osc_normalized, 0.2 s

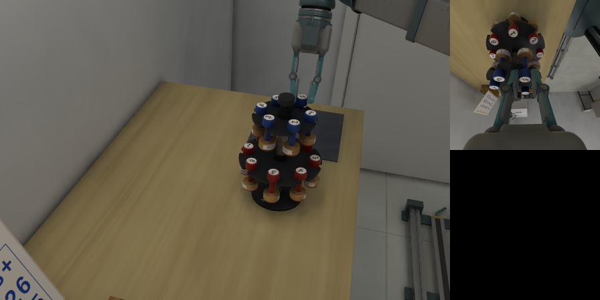R 589 -261 219, 0 42 -91, -100 0 0, 21. Base. Camera 526 562 664, 21 -79 -58, -96 -27 1

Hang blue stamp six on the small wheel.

[0.072, -0.015, -0.001, -0.002, 0.000, 0.109, 0.76, 0.000, 0.000, 0.000]
